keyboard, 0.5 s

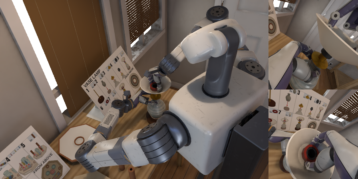R 37 810 907, -1 100 -1, -44 0 90, 48, tips 14 15 124, 24 78 125, 6 78 125, -10 42 56, -22 42 51. L 33 908 907, 95 31 -3, -3 0 -100, 36, tips 14 -20 124, 24 -69 126, 6 -73 126, -10 -43 56, -22 -42 51. Base. Camera 1066, -6 67 74, 100 9 0

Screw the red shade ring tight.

R> d1 f1 s1 e34 x15 L> f1 x15
